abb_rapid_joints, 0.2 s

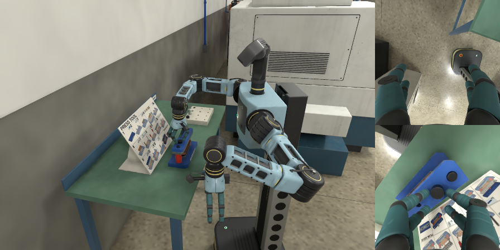R joints 90 32 -90 108 -94 94 -135, 434 -86 1003, 6 -8 -99, 86 52 1, 29, tips 18 -23 131, 19 23 131, -19 22 131, -19 -23 131. L joints 123 110 -100 119 -89 113 -79, 299 482 1080, 0 0 -100, 0 -100 0, 112, tips 19 66 131, 19 -66 131, -19 -66 131, -19 66 131. Torso joints 733. Base. Camera 379 1137 1738, 0 -88 -47, -100 1 -3
T_ROB_R: MoveAbsJ [90.4,31.9,-90.1,107.8,-94.1,93.8,-135.4], vmax, fine, tool0;
T_ROB_R: g_MoveTo 29.1;
T_ROB_R: Set_thumb [18.0,-22.5,131.1];
T_ROB_R: Set_index [18.6,22.8,131.0];
T_ROB_R: Set_middle [-18.6,22.0,130.5];
T_ROB_R: Set_ring [-18.6,-23.0,131.2];
T_ROB_L: MoveAbsJ [122.6,109.6,-100.0,119.1,-89.2,113.3,-79.4], vmax, fine, tool0;
T_ROB_L: g_MoveTo 111.7;
T_ROB_L: Set_thumb [18.6,66.1,131.1];
T_ROB_L: Set_index [18.6,-66.1,131.0];
T_ROB_L: Set_middle [-18.6,-66.1,131.0];
T_ROB_L: Set_ring [-18.6,66.1,131.0];
Set_torso [732.5];
Set_base [0.0,0.0,0.0];

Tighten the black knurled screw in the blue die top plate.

T_ROB_R: MoveAbsJ [90.4,32.3,-90.1,108.2,-95.3,91.6,-160.8], vmax, fine, tool0;
T_ROB_R: g_MoveTo 28.8;
T_ROB_R: Set_thumb [18.0,-22.3,131.1];
T_ROB_R: Set_index [18.6,23.1,131.0];
T_ROB_R: Set_middle [-18.6,22.3,130.6];
T_ROB_R: Set_ring [-18.6,-22.4,130.5];
Set_base [0.1,-0.2,0.0];
